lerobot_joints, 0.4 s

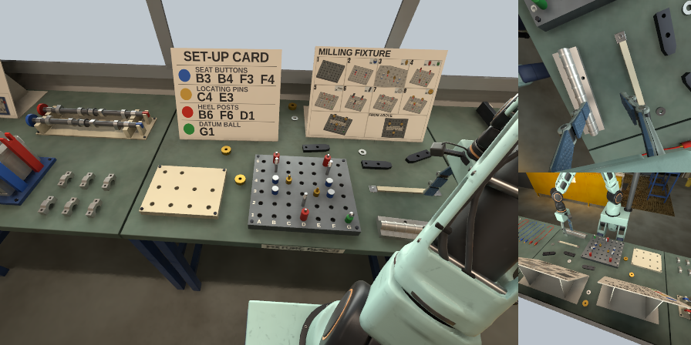R joints 35 26 -8 109 5 45 -130, 372 -307 71, 0 0 -100, 99 -11 0, 70. Torso joints 294. Base. Camera -3 139 625, 63 4 -77, 6 -100 0
{"j1.pos": 35.1, "j2.pos": 26.5, "j3.pos": -8.3, "j4.pos": 109.2, "j5.pos": 5.3, "j6.pos": 44.7, "j7.pos": -130.2, "grip.pos": 51, "t1.pos": 294.3, "forward.pos": 0.0, "left.pos": 0.0, "turn_left.pos": 0.0}

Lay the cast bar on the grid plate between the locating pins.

{"j1.pos": 36.5, "j2.pos": 19.6, "j3.pos": -8.5, "j4.pos": 118.9, "j5.pos": 4.5, "j6.pos": 41.2, "j7.pos": -132.7, "grip.pos": 51, "t1.pos": 294.2, "forward.pos": -0.1, "left.pos": -0.1, "turn_left.pos": 0.0}
